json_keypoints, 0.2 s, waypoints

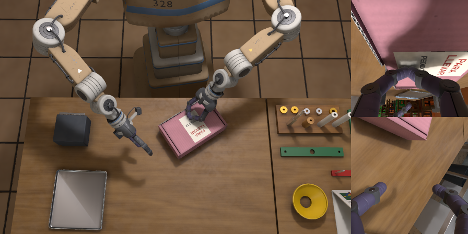R 599 -212 935, 52 42 -74, 58 47 67, 69, tips 0 -43 146, 0 43 147. L 491 -19 885, 24 -52 -82, 91 41 0, 0, tips 0 3 143, 0 -6 145. Base. Camera 870 -143 2103, -30 5 -95, 16 99 0
{"right": {"points": [537.3, -263.1, 1024.5, 573.7, -233.2, 905.5, 625.1, -191.5, 965.0], "thumb": [0.0, -43.0, 146.3], "index": [0.0, 42.7, 146.6]}, "left": {"points": [462.6, 43.9, 983.0, 500.5, -14.5, 884.7, 482.4, -22.8, 884.7], "thumb": [0.0, 3.4, 142.9], "index": [0.0, -6.5, 144.6]}, "base": [0.0, 0.0, 0.000]}

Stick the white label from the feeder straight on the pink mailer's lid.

{"right": {"points": [537.3, -262.8, 1024.5, 573.7, -232.9, 905.6, 625.1, -191.3, 964.9], "thumb": [0.0, -43.2, 146.3], "index": [0.0, 42.8, 146.5]}, "left": {"points": [462.6, 43.9, 981.3, 500.4, -14.6, 883.1, 482.2, -22.9, 883.0], "thumb": [0.0, -7.5, 137.0], "index": [0.0, 14.5, 133.6]}}
